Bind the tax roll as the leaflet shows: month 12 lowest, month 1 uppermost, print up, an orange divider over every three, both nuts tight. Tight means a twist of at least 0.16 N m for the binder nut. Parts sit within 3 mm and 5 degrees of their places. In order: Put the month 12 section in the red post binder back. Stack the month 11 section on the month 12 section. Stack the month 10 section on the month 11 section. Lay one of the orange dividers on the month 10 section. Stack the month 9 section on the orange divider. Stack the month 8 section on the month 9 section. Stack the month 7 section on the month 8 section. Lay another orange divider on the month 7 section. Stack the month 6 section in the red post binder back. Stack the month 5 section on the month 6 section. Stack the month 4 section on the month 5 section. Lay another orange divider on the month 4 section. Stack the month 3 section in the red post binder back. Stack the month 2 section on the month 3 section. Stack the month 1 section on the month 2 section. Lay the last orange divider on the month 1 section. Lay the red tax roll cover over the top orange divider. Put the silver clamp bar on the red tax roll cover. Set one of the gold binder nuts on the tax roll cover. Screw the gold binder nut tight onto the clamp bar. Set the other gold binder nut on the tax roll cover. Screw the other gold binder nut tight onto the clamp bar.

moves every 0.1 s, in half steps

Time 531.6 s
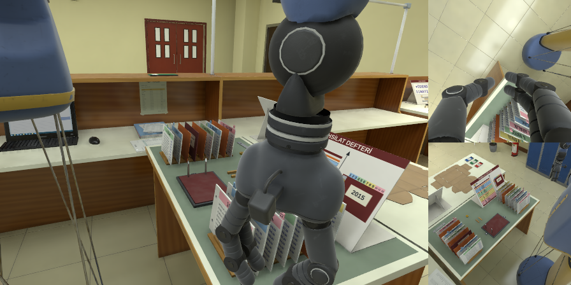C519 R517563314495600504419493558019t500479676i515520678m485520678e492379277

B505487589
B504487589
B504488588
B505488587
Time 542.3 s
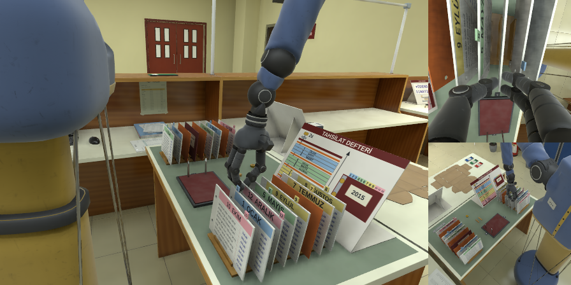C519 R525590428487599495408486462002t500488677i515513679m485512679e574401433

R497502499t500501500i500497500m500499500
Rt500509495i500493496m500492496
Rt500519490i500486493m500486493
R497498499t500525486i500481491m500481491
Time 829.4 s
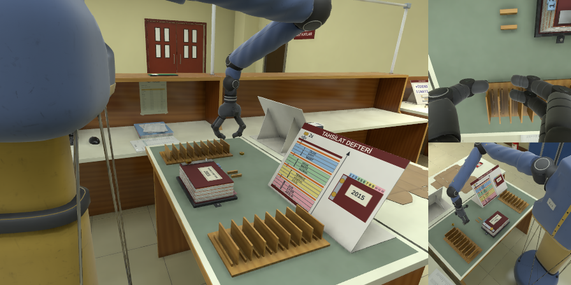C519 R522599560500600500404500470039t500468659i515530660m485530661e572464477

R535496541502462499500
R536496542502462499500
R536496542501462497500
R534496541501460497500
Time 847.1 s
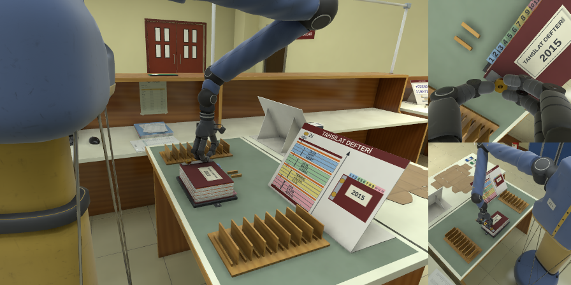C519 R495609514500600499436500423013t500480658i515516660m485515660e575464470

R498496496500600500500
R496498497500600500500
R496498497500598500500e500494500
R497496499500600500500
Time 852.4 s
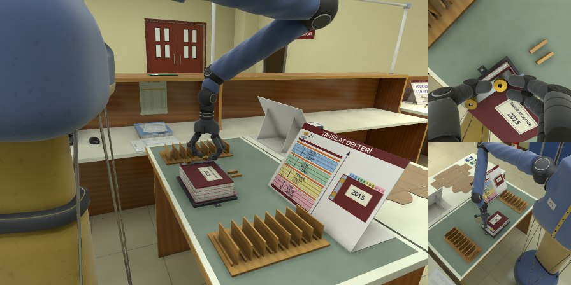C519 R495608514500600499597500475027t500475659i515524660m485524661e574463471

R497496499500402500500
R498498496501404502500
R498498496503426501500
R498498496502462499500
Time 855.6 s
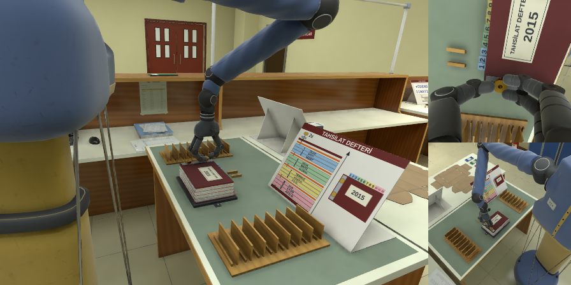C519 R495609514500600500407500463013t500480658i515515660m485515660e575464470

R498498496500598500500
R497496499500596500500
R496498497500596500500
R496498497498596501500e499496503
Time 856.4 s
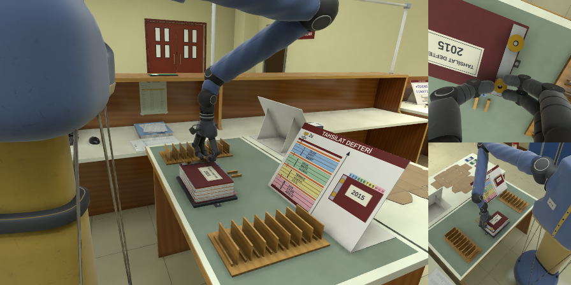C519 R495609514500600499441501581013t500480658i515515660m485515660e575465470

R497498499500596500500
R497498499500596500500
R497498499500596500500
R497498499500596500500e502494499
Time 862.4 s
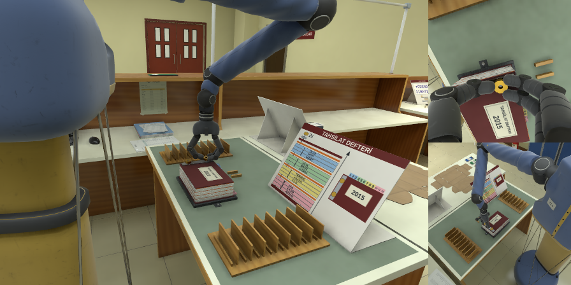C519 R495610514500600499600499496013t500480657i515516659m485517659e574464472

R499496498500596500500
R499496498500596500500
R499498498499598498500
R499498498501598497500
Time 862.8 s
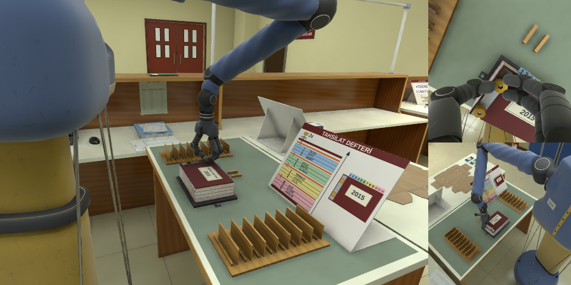C519 R495609514500600498573499432013t500481658i515515660m485516660e574464472

R499498498501598497500
R498498496500600500500
R498498496500600500500
R498498496500602500500
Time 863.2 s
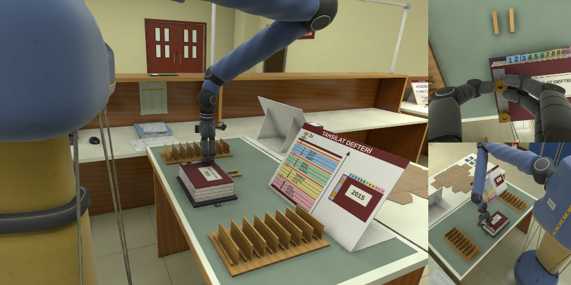C519 R495610514500600499510499400013t500480658i515515660m485516660e574465471

R498498496499602498500e502498499
R498498496499602498500
R498498496499600498500
R498498496500600500500
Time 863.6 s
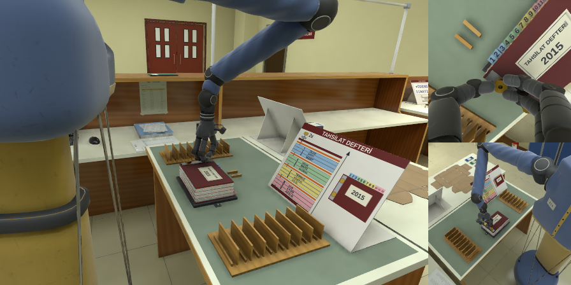C519 R495610514500600498448499415013t500480658i515515660m485516660e574465470

R498498496500600500500
R496498497499602498500e501496502
R496498497499602498500
R496498497500602500500
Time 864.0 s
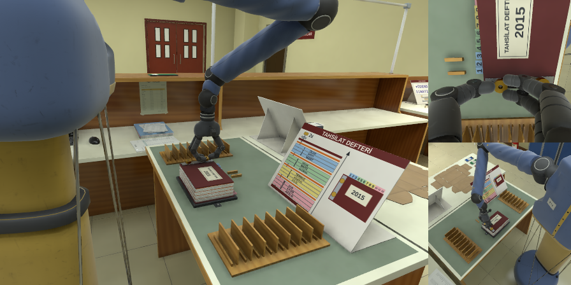C519 R495610514500600498402500481013t500480658i515515660m485516660e574464470

R496498497502600499500
R496498497500598500500
R496498497500598500500
R496498497499596498500
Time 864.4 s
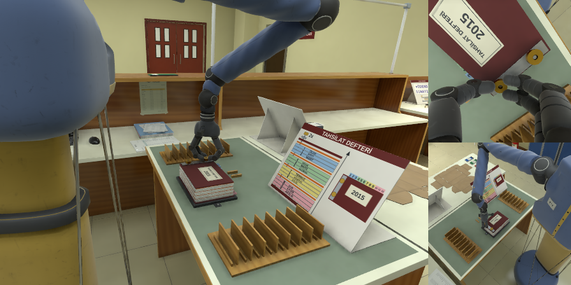C519 R495610514500600499413500550013t500480658i515515660m485516660e575465469

R497498499499596498500e503496501
R497498499500596500500
R497498499502596499500
R497498499502596499500
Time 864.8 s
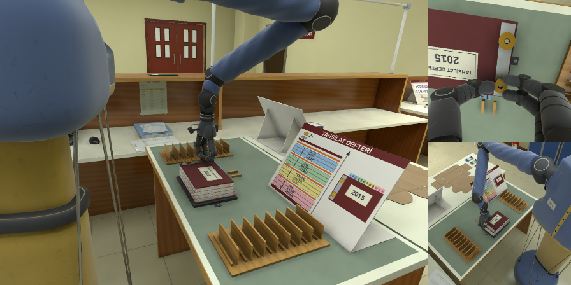C519 R495610514500600499466501594013t500480658i515515660m485516660e575465469

R497498499500596500500
R497498499500596500500
R497498499499598498500e501498502
R497498499499584498500
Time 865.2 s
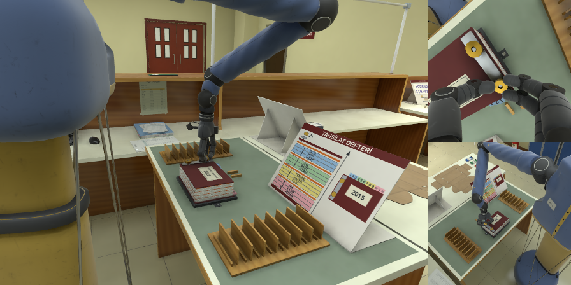C519 R495610514500600499534501594013t500480658i515515660m485516660e574466470

R497498499502546499500
hold
R499498498
hold
Rt500504499i500496499m500496498
R499498498500498500500t500501500i500499500m500499500
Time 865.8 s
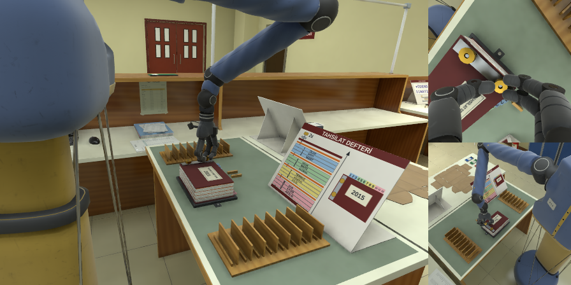C519 R495610514500600499546500589013t500480658i515515660m485516660e575465470

R499498498500496500500t500499500i500501500m500501500
R499496498500492500500t500498500i500503500m500503500
R499496498500486500500t500497500i500504500m500504500
R499494498500474500500t500495500i500507500m500506500
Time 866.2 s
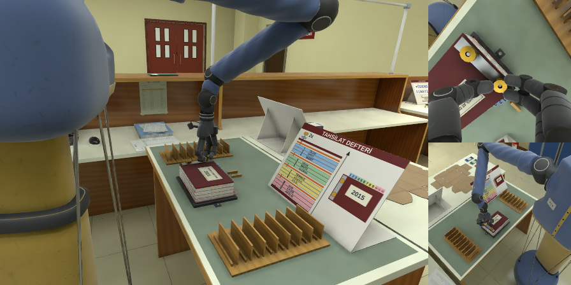C519 R495609514500600499541501591019t500477658i515518660m485519660e575465469

R498494496500456500500t500495501i500506500m500505500
R496494497500430500500t500498500
R496494497500410500500
R497496499500404500500t500501500e499494503
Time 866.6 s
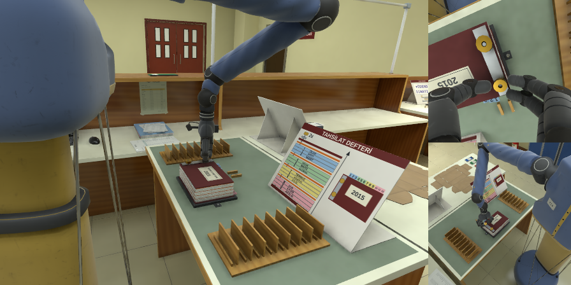C519 R495609514500600499494501600028t500474658i515524660m485524660e575465469

R499496498500404500500
R500496500500404500500
R501498497500402500500
R499498498502404499500
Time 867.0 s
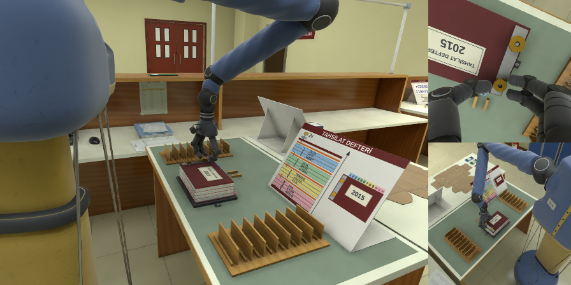C519 R495609514500600499431501573027t500474659i515524660m485524660e575465469

R497496499502404499500
R497496499500402500500
R499498498500402500500e500494500
R499498498500404500500
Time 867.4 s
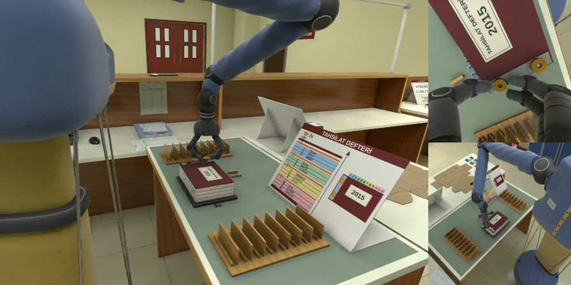C519 R495609514500600499401500511027t500474659i515524660m485524660e575464469

R498496501500404500500
R498498496500402500500
R496498497502402499500
R497496499502404499500
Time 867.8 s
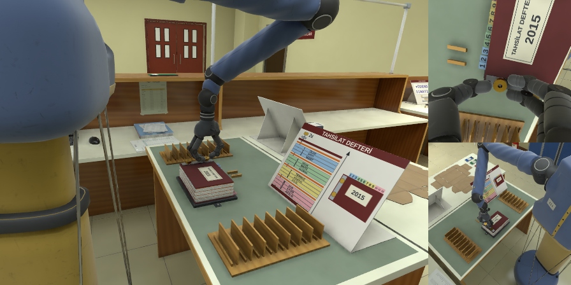C519 R495609514500600500418500443027t500474659i515524660m485524660e575464469

R497496499500404500500
R497498499500404500500e499492503
R497498499500404500500
R497496499502404499500
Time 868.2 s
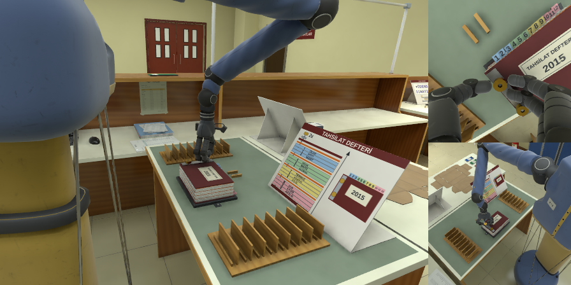C519 R495609514500600500473500404027t500474659i515524660m485524660e575463470

R498498496500402500500
R496496497500402500500
R497496499500404500500
R496498497500402500500
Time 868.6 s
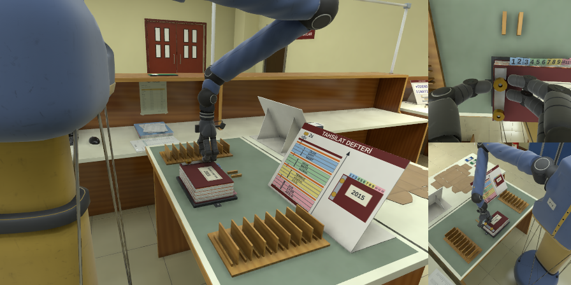C519 R495609514500600499542500409027t500474659i515524660m485524660e575464470

R498498496500402500500
R498498496502402499500
R498496496502404499500e503494496
R496496497500406500500
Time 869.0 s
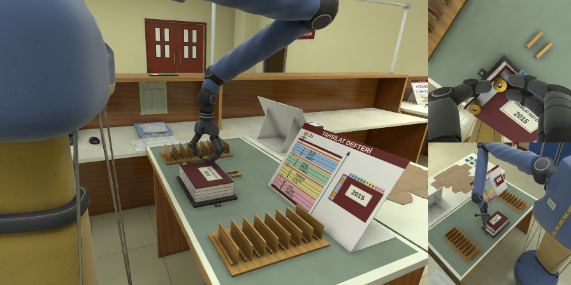C519 R495609514500600500591500459027t500474659i515524660m485524660e575464470

R496496497500404500500
R498498496500404500500
R498498496500402500500
R498498496500424500500
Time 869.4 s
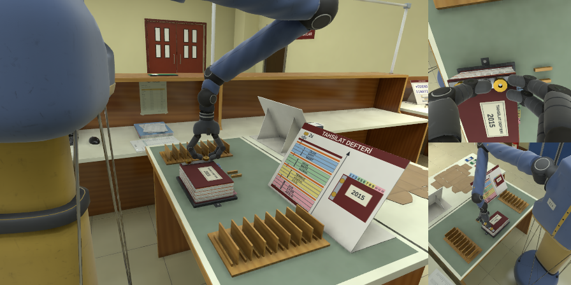C519 R495609514500600499596500528027t500474659i515524660m485524660e575464470

R499496498500462500500
hold
R497496499
hold
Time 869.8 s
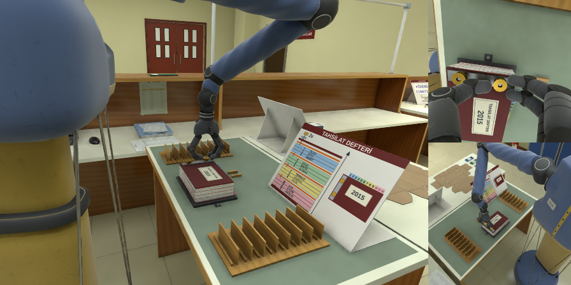C519 R495609514500600499590500544027t500474659i515524660m485524660e575464470

hold
R499500498t500505500i500495500m500496500e501492502
R499502498500502500500m500495500e499494503
R497502499500504500500t500505500i500495500m500495500
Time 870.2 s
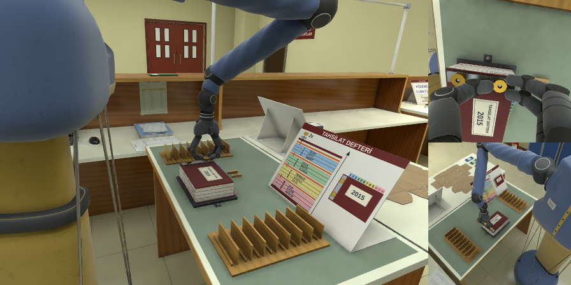C519 R495609514500600499590501543019t500478659i515520660m485520660e574463471

R497502495500506500500t500498500i500495500m500495500
R499500498500510500500i500495500m500495500
R499498498500514500500t500499500i500499500m500499500
R497498499500524500500t500504498i500498498m500499498
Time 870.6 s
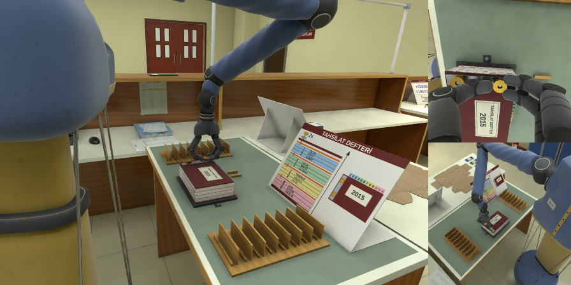C519 R495610514500600499593501537017t500476659i515516661m485517660e574463471

R496498497500538500500t500507497i500497497m500497497
R496498497499562498500t500505498i500497498m500497498
R497496499501584497500t500505498i500496498m500496499
R499496498502594499500m500495498
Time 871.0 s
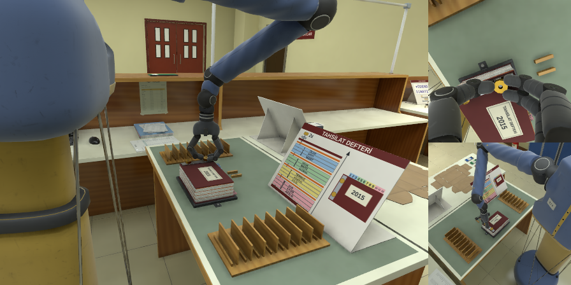C519 R495610514500600499599500487014t500480658i515516659m485517659e574464471

R499496498500596500500t500506497i500495498
R499496498500598500500m500495498
R499496498499600498500t500508497i500493498m500493498e501496502
R499496498499602498500
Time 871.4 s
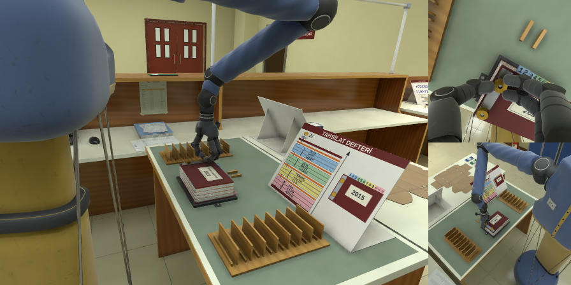C519 R495610514500600499566499425013t500480658i515515660m485516660e574464471

R499498498500602500500i500493497
R498498496500600500500
R499498498499600498500
R499498498499600498500
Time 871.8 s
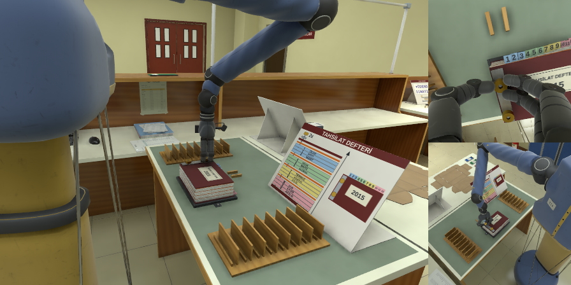C519 R495610514500600499498499400013t500480658i515515660m485516660e574465470

R498498496500602500500e502496495
R498498496500600500500
R498498496500602500500
R498498496499602498500
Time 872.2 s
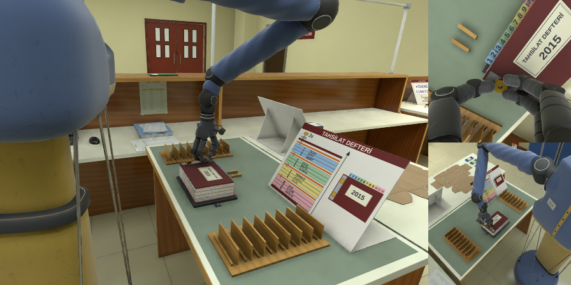C519 R495610514499600499432499427013t500480658i515515660m485515660e575464470

R498498496499602498500
R498498496500600500500
R498498496500600500500e499496498
R496498497500598500500
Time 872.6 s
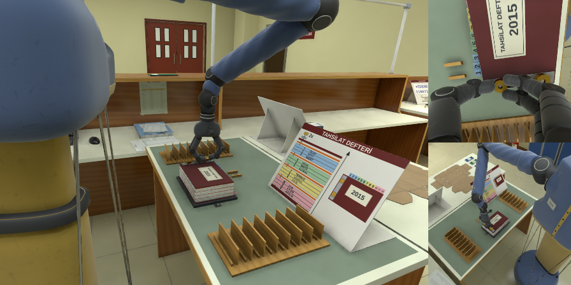C519 R495610514500600499400500491013t500480658i515515660m485515660e575465469

R496498497500596500500
R496498497500596500500
R496498497500596500500
R496498497500596500500
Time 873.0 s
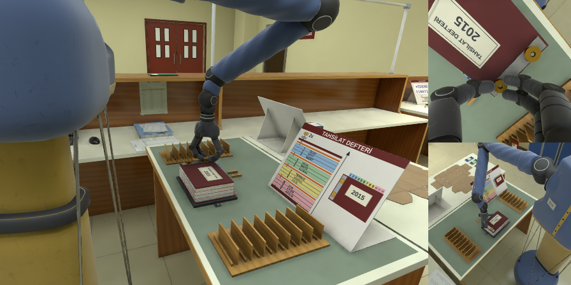C519 R495610514500600500418500557013t500480658i515515660m485515660e575465469

R496498497500598500500
R496498497499596498500e500496504
R496498497499596498500
R497498499500596500500
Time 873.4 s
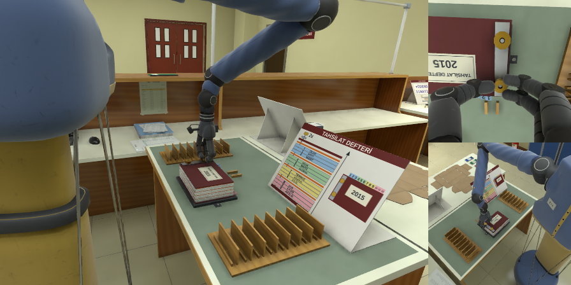C519 R495610514500600499475501597013t500480658i515515660m485516660e574465470

R496498497500596500500
R497498499500598500500
R497498499500594500500
R497498499500564500500
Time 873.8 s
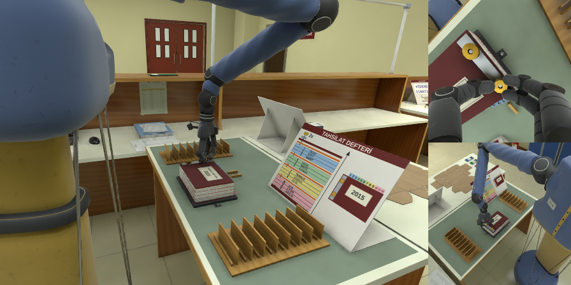C519 R495610514500600499541501591013t500480658i515515660m485516660e575466469

R497498499500528500500
Ri500494497m500494496
Rt500505498i500496498m500495497
Rm500496498
Rt500502499i500498499m500498499
R499498498502498499500t500499500i500501500m500500501
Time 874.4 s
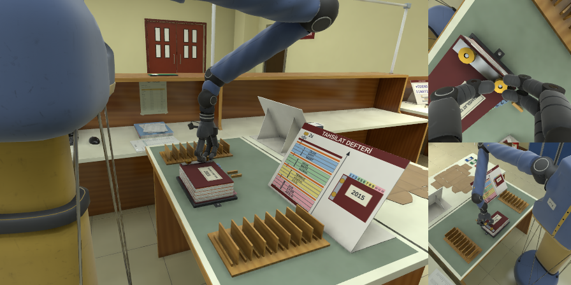C519 R495610514500600499546501589014t500479658i515515660m485516660e575466469

R498498496502494499500t500498500i500502500m500502500
R498496496500490500500t500497500i500503500m500503500
R498496496500480500500t500496500i500504500m500504500
R499494498500466500500t500496500i500507500m500507500
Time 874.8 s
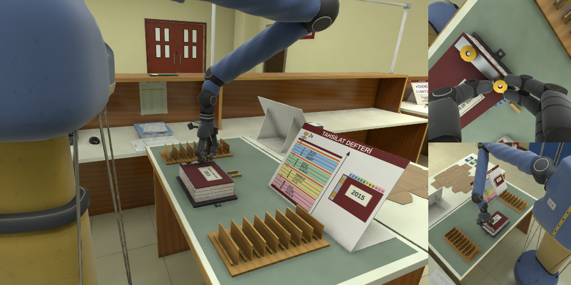C519 R495610514500600499538501592020t500476659i515519660m485519660e575466469

R499494498500442500500t500498500
R499494498500420500500e500494500
R499494498500408500500i500501500m500501500
R497494499500404500500t500501500
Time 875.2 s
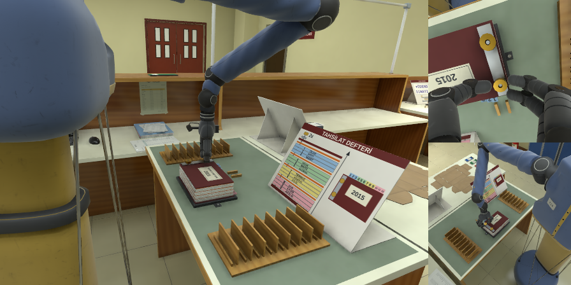C519 R495609514500600499487501599028t500474659i515524660m485524660e575465469

R498498496500402500500
R499498498501402502500
R499498498501402502500
R499496498502404499500e499492503
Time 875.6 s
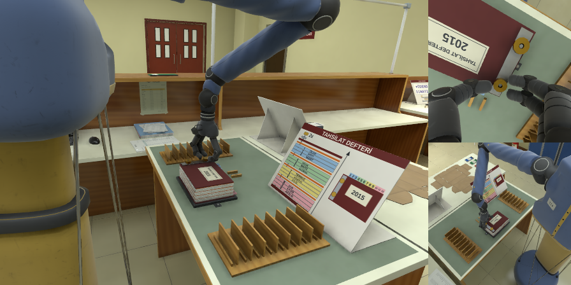C519 R495609514499600499425500566027t500475659i515524660m485524660e575465468

R497496499502404499500
R498496501500404500500
R499498498500404500500
R499498498500402500500
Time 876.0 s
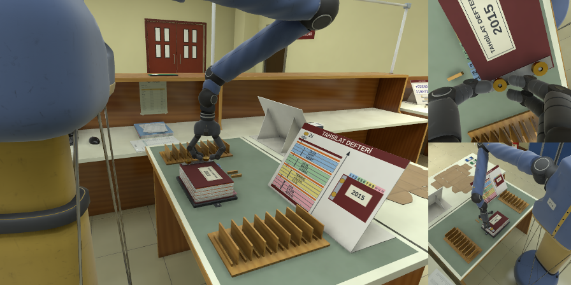C519 R495609514499600499400499502027t500475659i515524660m485524660e575464469

R499498498500404500500
R497498499501404502500
R497496499501404502500
R497496499502402499500
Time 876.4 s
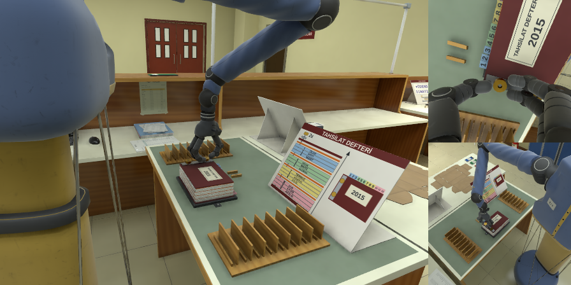C519 R495609514499600498422498437027t500475659i515524660m485524660e575464469

R497496499502402499500e498494505
R496498497500400500500
R496496500501398502500
R496498497500400500500
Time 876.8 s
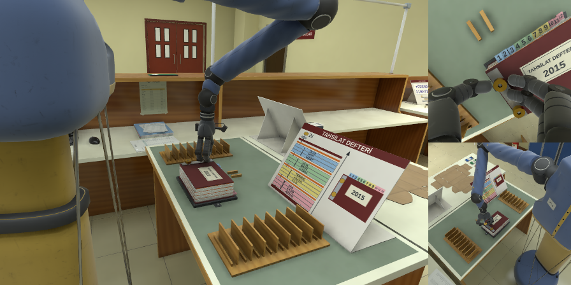C519 R495609514499600498484498401027t500475659i515524660m485524660e574464470

R498498496500398500500
R496498497500398500500
R497496499501402502500
R497496499503402501500
